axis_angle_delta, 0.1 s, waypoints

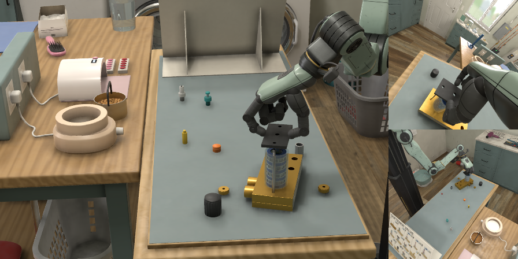R 523 300 169, 1 4 -100, 85 -53 -1, 29, tips 22 24 131, 22 89 131, 8 54 76, -14 52 68. Base. Camera 1059 1447 808, -26 -86 -44, -95 31 -3

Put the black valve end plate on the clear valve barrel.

position: 0.0 0.0 -0.2; rotation: -0.37 -0.88 0.30 1.7; gripper: 1.3; thumb: 0.0 0.8 -0.2; index: 0.1 -0.6 -0.2; middle: 0.0 0.0 0.0; ring: 0.0 0.0 0.1
base: 0.1 0.0 0.0
